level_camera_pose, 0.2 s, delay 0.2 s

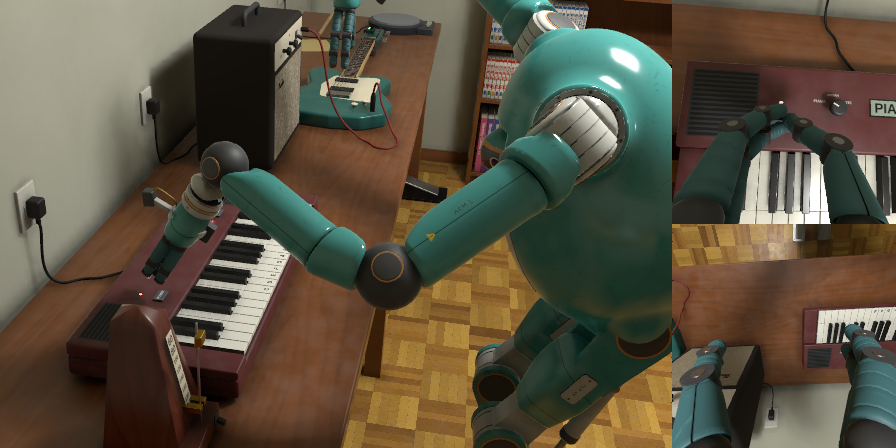R 38 441 1596, 0 100 0, -17 0 -99, 126, tips 0 -75 146, 12 74 147, -12 74 147. L -261 680 1102, -50 86 10, 17 -1 99, 0, tips 0 7 146, 12 -5 147, -12 -4 147. Camera 795, 2 47 88, 100 -4 0
R510610649500600500483500401126t500500500i500500500m500500500 L435670526450586510517499599000t500500500i500500500m500500500

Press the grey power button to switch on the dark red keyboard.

L439654525450586510517499599124t500567500i500434501m500434501
